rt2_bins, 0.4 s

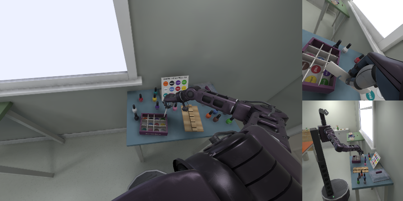R 424 -304 128, 4 8 -100, 79 61 8, 0, tips 12 32 105, 19 42 105, 4 44 105, -9 35 47, -18 35 42. Base. Camera 116 -38 718, 54 -27 -80, -46 -89 0

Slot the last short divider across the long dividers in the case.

0 105 165 119 129 127 182 255 128 128 128 128 128 128 128 128 128 128 128 128 128 128 128 128 128 128
